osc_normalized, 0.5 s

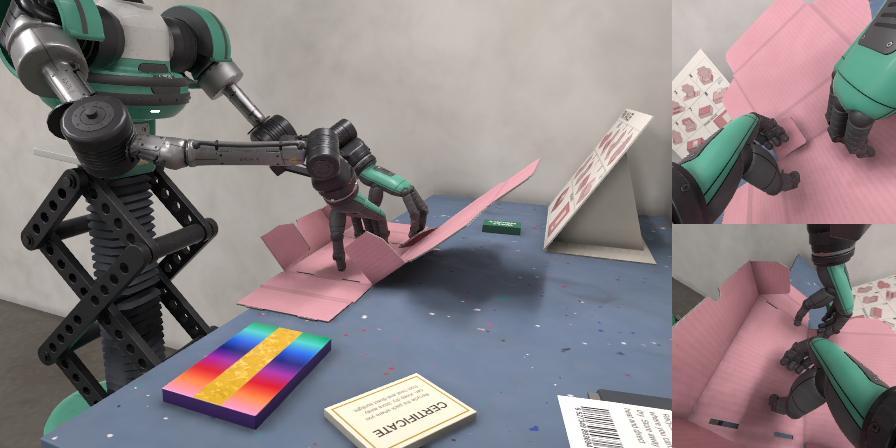R 579 -90 797, 2 0 -100, 19 98 0, 48, tips 15 16 124, 20 80 125, 4 79 125, -12 80 122, -27 82 109. L 623 43 817, 17 -1 -99, -99 2 -17, 49, tips 15 -14 124, 22 -78 125, 4 -79 125, -12 -80 122, -28 -82 109. Base. Camera 890 -914 1089, -37 89 -25, 92 38 1

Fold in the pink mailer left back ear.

[0.000, 0.000, 0.000, 0.000, 0.000, 0.000, -0.28, -0.002, 0.001, 0.001, 0.006, -0.001, 0.004, 0.000, 0.000, 0.000, 0.000, 0.000, 0.000, 0.000, 0.000, 0.000, -0.085, 0.343, 0.147, -0.110, 0.205, -0.040, -0.05, 0.000, 0.000, 0.000, 0.001, -0.006, 0.000, 0.000, 0.000, 0.000, 0.000, 0.000, 0.000, 0.000, 0.000, 0.000, 0.000, 0.000, 0.000]
